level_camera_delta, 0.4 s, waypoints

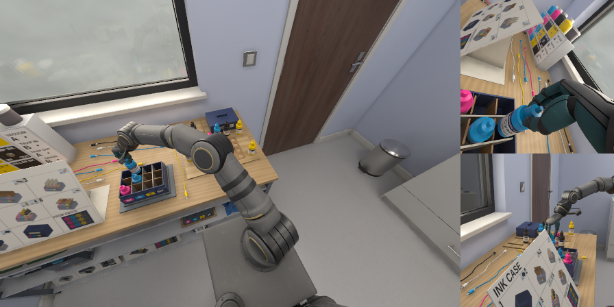R -445 534 399, -8 100 1, -94 -8 32, 15, tips 14 24 105, 20 53 106, 6 51 105. Base. Camera 711, 0 78 63, 100 0 0

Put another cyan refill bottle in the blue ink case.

R500529499500500500486t501515496i499494498m499492497 B500500500
